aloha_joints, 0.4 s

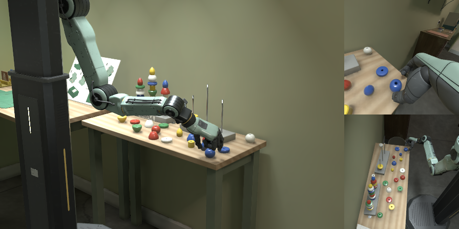R joints 82 15 82 31 -65 -8, 305 -556 56, 41 15 -90, 35 -94 0, 42, tips 19 14 149, 19 97 150, 8 53 89, -13 49 80. Torso joints 677. Camera -1238 -1545 738, 76 59 -28, 61 -79 0
[1.425, 0.268, 1.425, 0.545, -1.133, -0.146, 0.36, 0.019, 0.014, 0.149, 0.019, 0.097, 0.150, 0.008, 0.053, 0.089, -0.013, 0.049, 0.080, 0.677]

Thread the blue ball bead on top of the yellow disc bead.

[1.400, 0.262, 1.355, 0.552, -1.053, -0.167, 0.27, 0.019, 0.020, 0.149, 0.019, 0.089, 0.150, 0.008, 0.053, 0.089, -0.013, 0.049, 0.080, 0.677]
